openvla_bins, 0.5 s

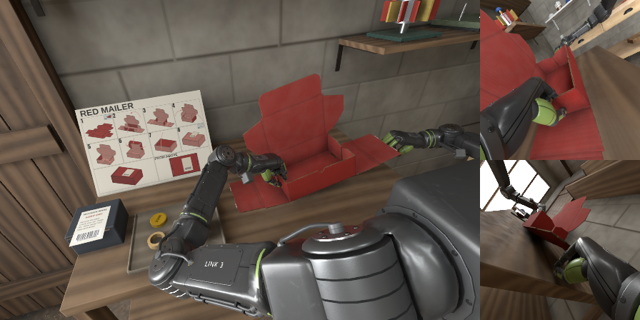R 498 -11 835, -64 61 46, -76 -54 -35, 0, tips 15 41 124, 17 52 126, 7 43 69, -10 41 61, -21 40 55. L 132 71 755, 47 68 57, -79 61 -7, 0, tips 16 -40 123, 17 -53 124, 7 -45 63, -10 -44 56, -22 -42 51. Base. Camera 1379, -8 -81 -57

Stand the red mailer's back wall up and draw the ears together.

130 122 124 128 126 132 0 128 128 128 128 128 128 128 129 127 128 128 128 128 128 128 134 127 129 123 117 147 1 128 128 128 128 128 128 128 128 128 128 128 128 128 128 128 128 128 128
